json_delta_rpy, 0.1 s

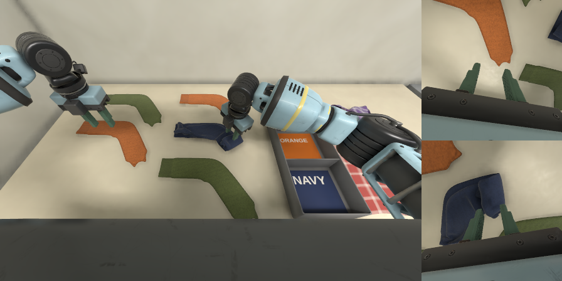R 540 -81 881, 9 3 -100, -81 -58 -9, 31. L 500 343 984, 1 0 -100, 1 -100 0, 43. Base. Head 0 54. Camera 166 0 1346, 59 0 -81, 0 -100 0

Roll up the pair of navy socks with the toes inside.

{"right": {"position": {"x": -4.9, "y": -3.6, "z": 0.9}, "rotation": {"roll": 1.4, "pitch": -1.0, "yaw": 0.0}}}
